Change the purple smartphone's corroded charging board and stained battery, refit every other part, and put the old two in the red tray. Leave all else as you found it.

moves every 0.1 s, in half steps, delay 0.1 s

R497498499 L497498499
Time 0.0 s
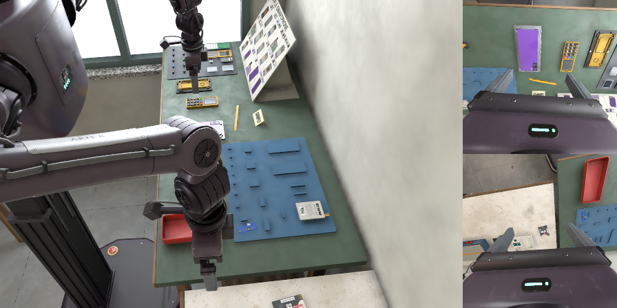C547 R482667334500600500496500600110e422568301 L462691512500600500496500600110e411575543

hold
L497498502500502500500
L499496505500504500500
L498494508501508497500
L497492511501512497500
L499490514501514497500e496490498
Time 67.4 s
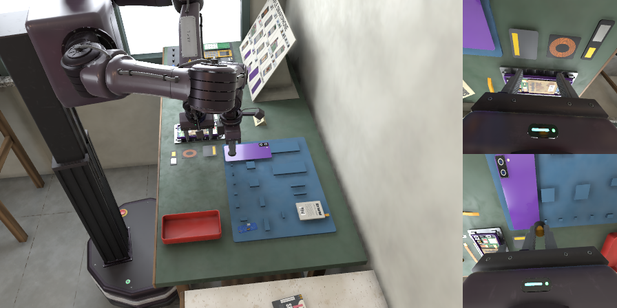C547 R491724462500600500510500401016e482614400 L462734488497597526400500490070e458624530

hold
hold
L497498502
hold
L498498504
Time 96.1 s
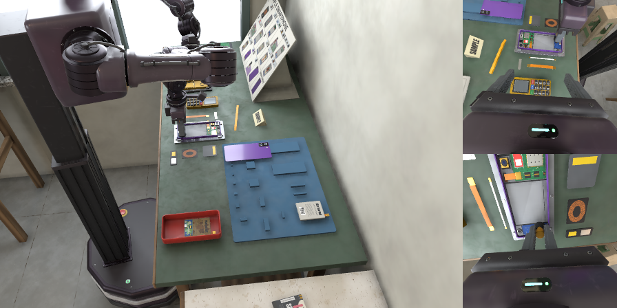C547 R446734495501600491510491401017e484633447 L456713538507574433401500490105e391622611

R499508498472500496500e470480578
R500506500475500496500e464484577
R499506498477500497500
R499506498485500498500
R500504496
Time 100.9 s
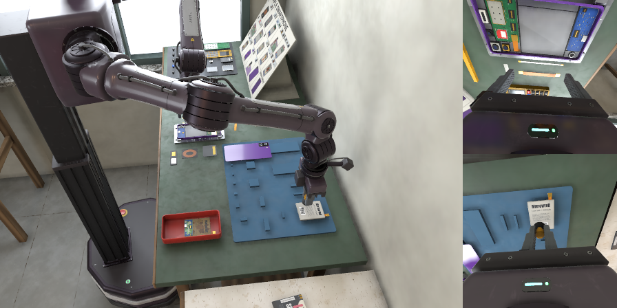C547 R546725410500600500510500401017e480621394 L456733519498597526400500490105e454625561

hold
hold
R495500503 L499500503
R493500504 L499500503
R495498503
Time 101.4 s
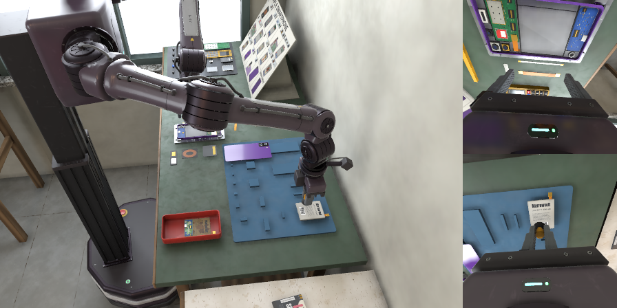C547 R546725411500600500510500401017e480621394 L456733519498597526400500490105e454625561

hold
hold
hold
L499516494
L498530489
L498526492
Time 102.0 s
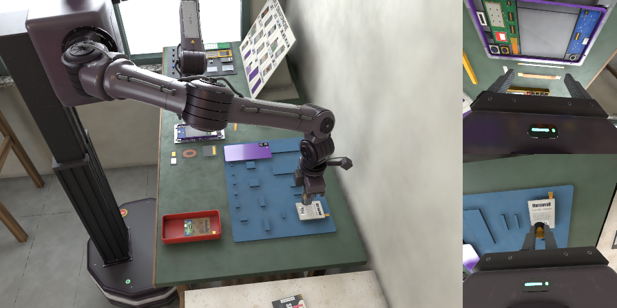C547 R545725411500600500510500401017e480621394 L456736519497597526400500490105e454626561

L496516498
hold
L497502502
L497502502500500500497
hold
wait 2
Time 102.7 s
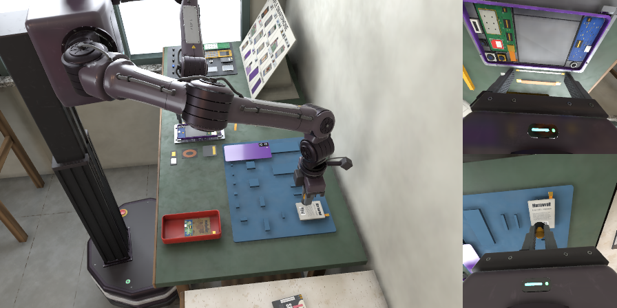C547 R545725411500600500510500401017e480621394 L456739518498597526400500490105e455629559

L497502502500500500497
hold
L497502502500500500497
hold
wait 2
L499476498
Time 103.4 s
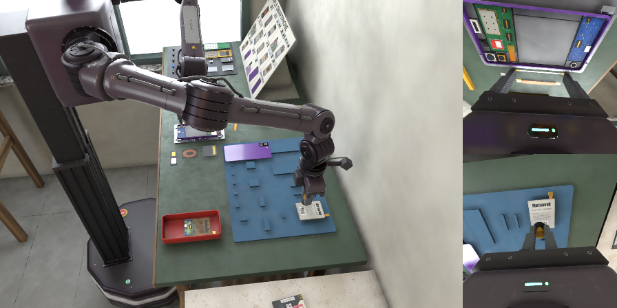C547 R545725411500600500510500401017e480621394 L456739518498597526400500491099e455629559

L498452489e506462494
L501452467e513456464
L503466442e518464440
L504482428e517478427
L506498424e513498425
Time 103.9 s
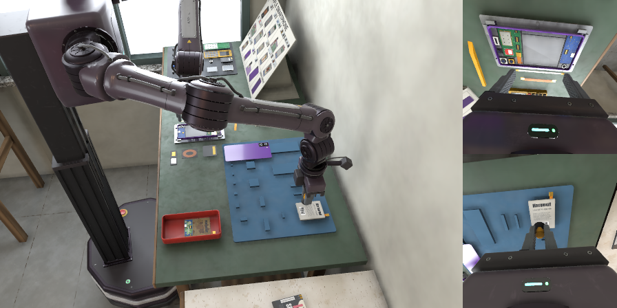C547 R545725411500600500510500401017e480621394 L457730508498597526400500491099e457621552

L506510436e508514435
L504518451e503520447
L501514474
hold
L497500502
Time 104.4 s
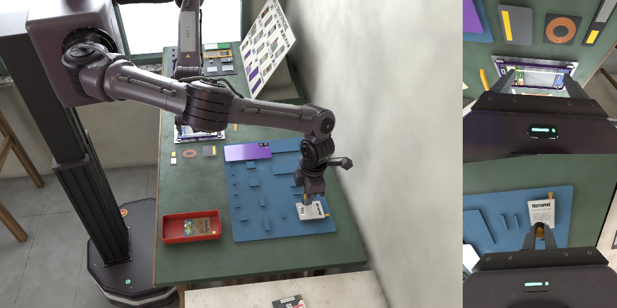C547 R546725411500600500510500401017e480621394 L459732494497596526400500490099e459623536

hold
hold
hold
L497504499499500498494
L497510499
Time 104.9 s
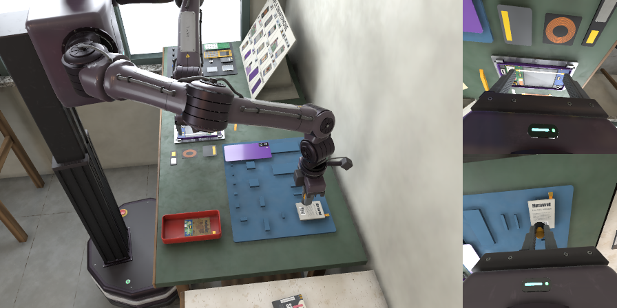C547 R545725411500600500510500401017e480621394 L459733494498597526400500490099e459623536

L496512500
L497510502500500500514
L498506501500500500506
hold
hold
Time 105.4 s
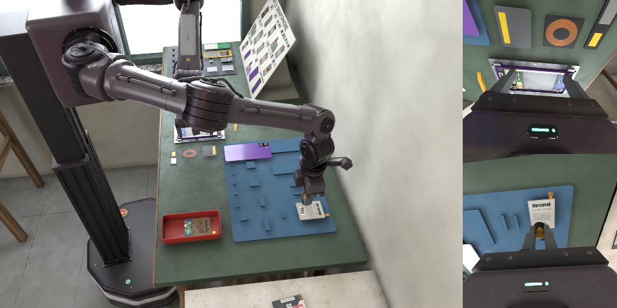C547 R545725411500600500510500401017e480621394 L458735494498597526400500490100e459625535

hold
hold
hold
hold
L497498502497500499500
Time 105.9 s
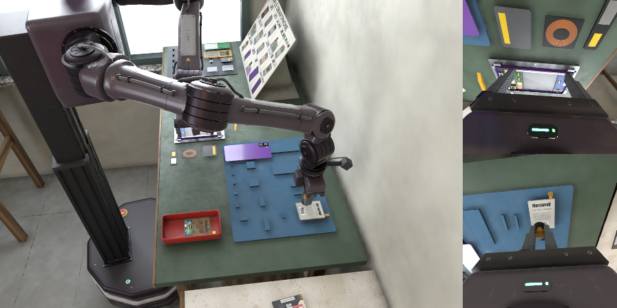C547 R545725411500600500510500401017e480621394 L458735494498597526400500490105e459625535

L497498502487500498500
L498496504476500498500
L498494504471500499500
L498494504473500498500
L498496501485500498500
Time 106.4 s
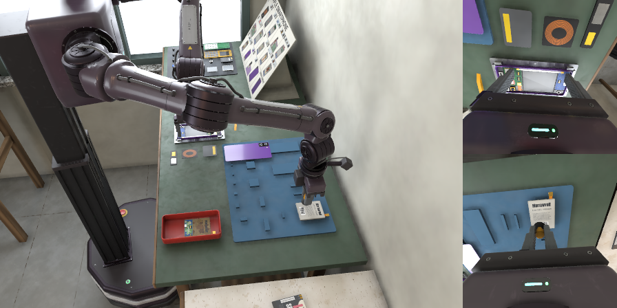C547 R545725411500600500510500401017e480621394 L458735494499600508400500490105e458623547

L497498499495500499500
hold
L498500501500500500485
hold
hold
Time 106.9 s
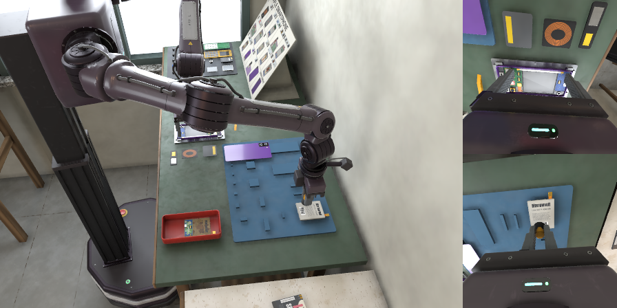C547 R545725410500600500510500401017e480621394 L458734494500600504400500491105e457623553

hold
hold
hold
hold
hold
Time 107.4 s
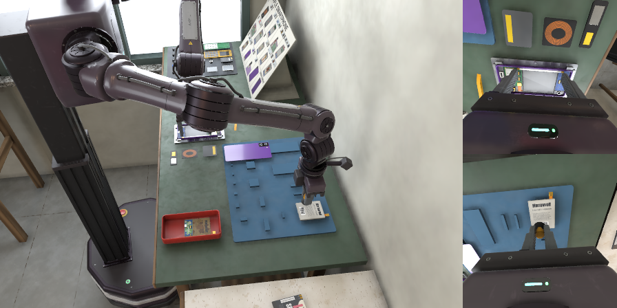C547 R545725411500600500510500401017e480621394 L458734494500600504400500491090e457623553

L497500502
L497508502
L498514501
L497508499
L498502501
L498486501
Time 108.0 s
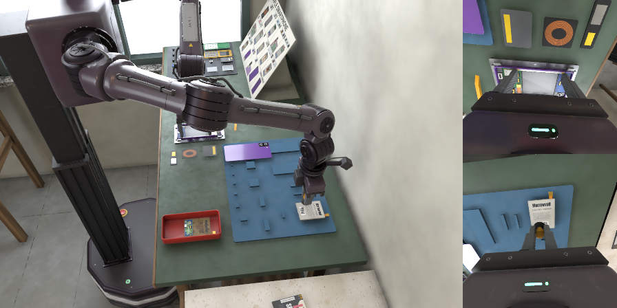C547 R545725411500600500510500401017e480621394 L458736494500600504400500491090e457624552

L498472501
L497476502
L496490500
hold
hold
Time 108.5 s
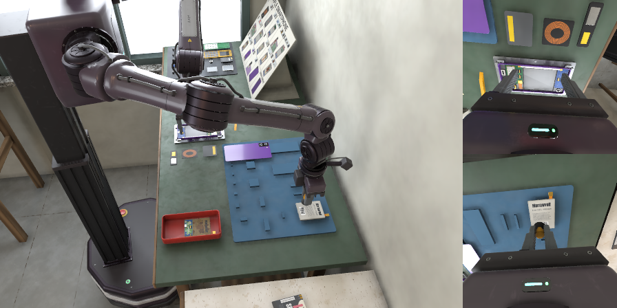C547 R545725411500600500510500401016e480621394 L458732494500600504400500491090e457621553

R490504499495502499500 L497472518493500500504
R483508499492502498500 L497450539483500499500
R486502499495500499500 L496456560470500497500e445456623
L492470577463500496505
L493476581459500497500
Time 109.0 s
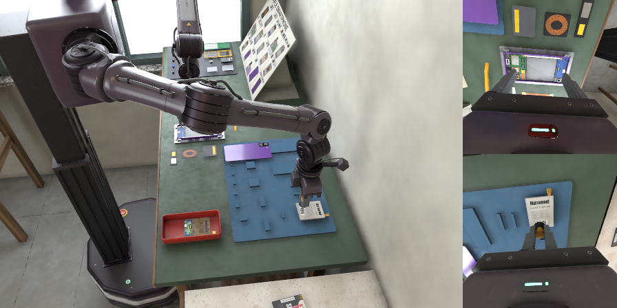C547 R544726410501600497509497401016e479621393 L458724502501600491400500491094e450614570

R497498502 L494478583456500496503
L495474585457500495500
L495472585456500496503e346520585
L496472586455500494500e346540562
L495474589456500496500e369548534
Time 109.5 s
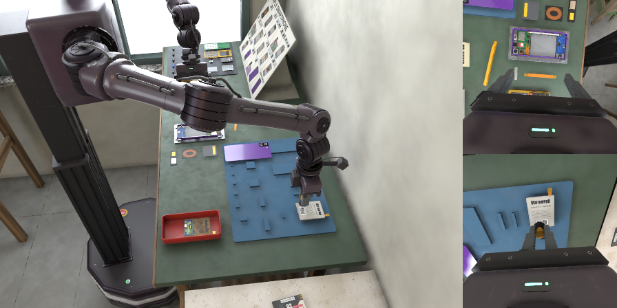C547 R543726410501600497510496401016e479621393 L457717525504587452400500491105e411615606

L493482567470498497500
L497494530488498500500
L500500504498500501500
L501500497
hold
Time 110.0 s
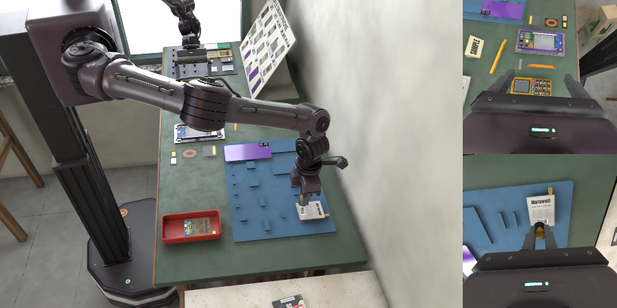C547 R543726411501600496510496401016e479621393 L457713539507574433400500490105e391621611

hold
L496500500
R496496500
L496500498
hold
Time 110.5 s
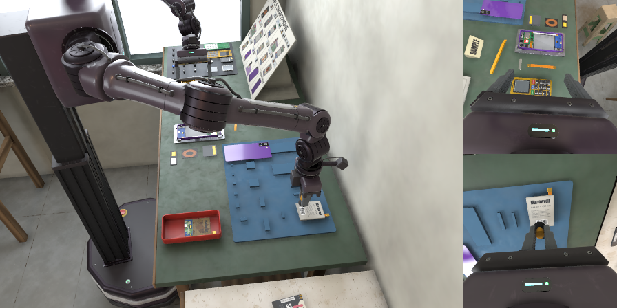C547 R543726410501600496510496401016e479621393 L457713539507574433400500490105e391622611

hold
hold
R514508496498500501500
R532518495
R528526497
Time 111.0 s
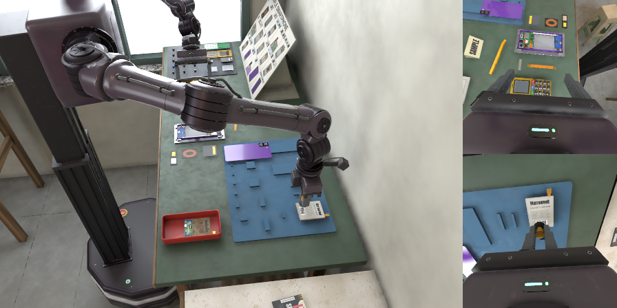C547 R545727410500600496510496401016e480622395 L457713538507574433400500490105e391622611

R515528498
R502522496
R498514497
R496506498
hold
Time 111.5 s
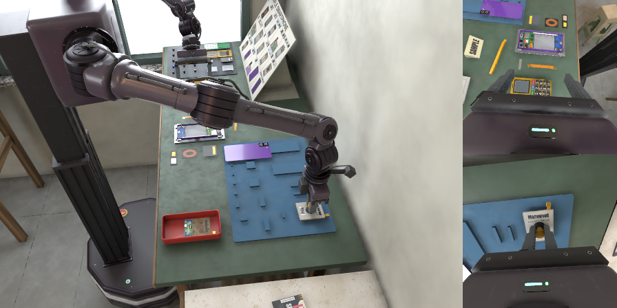C547 R549733409500600496510496401017e483628403 L457713538507574433400500490105e391622611

hold
hold
R486472511
R470448525
R449456544
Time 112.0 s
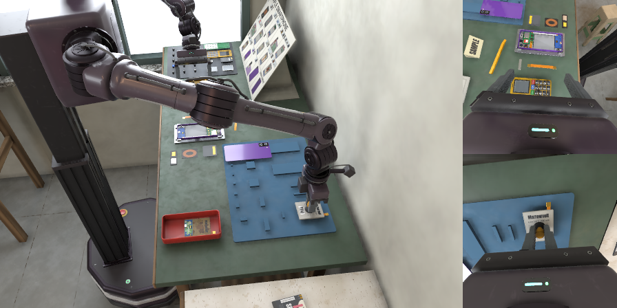C547 R549731410500600496510496401016e482626401 L457714538507574433400500490105e391622611

R430480563
R422492572
R423496574
R425498573
R423500574
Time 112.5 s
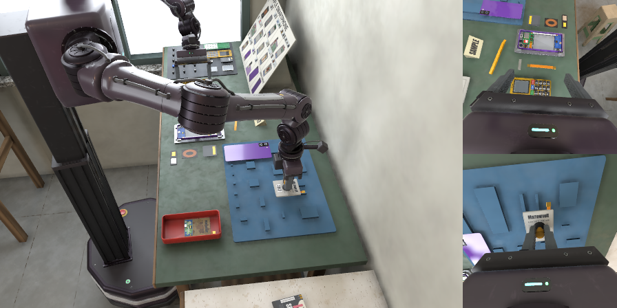C547 R531725427501600495510495401016e478621391 L457713538507574433400500490105e391622611

R423500574
R422498572
R423498574
R423498574
R423498574
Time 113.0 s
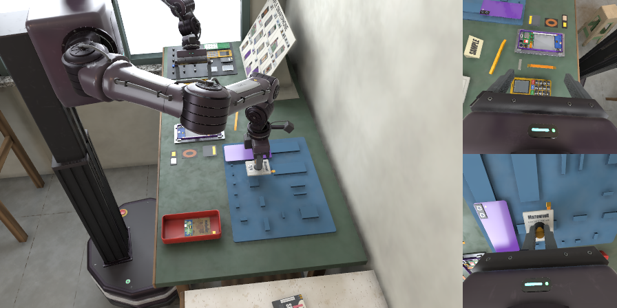C547 R510725448501600496510496401016e479622393 L457713538507574433400500490105e391622611

R422500572
R424500571
R424498571
R424498571
R423498574e516508574
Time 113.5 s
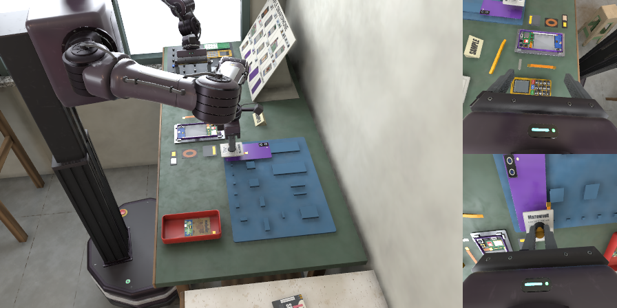C547 R489725469501600496510495401016e484626405 L457713538507574433400500490105e391622611

R424500571e515490584
R424498571e509494590
R424498571e502506590
R425502570e496496598 L499498498
R435514559e492500584
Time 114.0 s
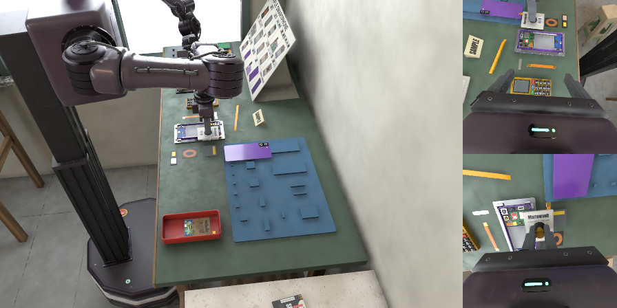C547 R468725490500600495510495401016e487627429 L457714539507574433400500490105e392621611

R449522544e488514565
R472516524e492518533
R491504505e498504508
R498498497503498501500
hold
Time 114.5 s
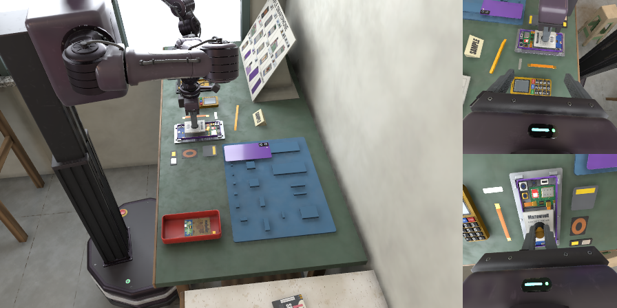C547 R457729501500600495510495401016e485628444 L457713539507574433400500490105e392621611

R499498498500500500500
hold
hold
hold
R501506495
